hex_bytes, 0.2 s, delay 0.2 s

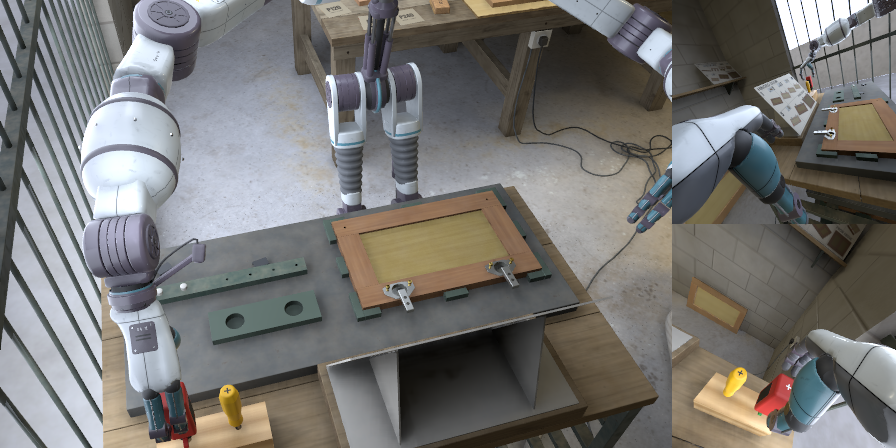R -247 858 461, 1 100 1, 21 0 -98, 74, tips 22 10 153, 30 106 155, 6 105 155. L 626 887 891, -42 91 -7, 59 33 74, 119, tips 21 14 152, 30 -130 154, 6 -130 154. Base. Camera 1078, 0 72 69, 100 0 0

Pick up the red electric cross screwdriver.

7FD8049068008008008318008008007FF7D58008007E0801800800800800800800000800800800800800800800800800800800800
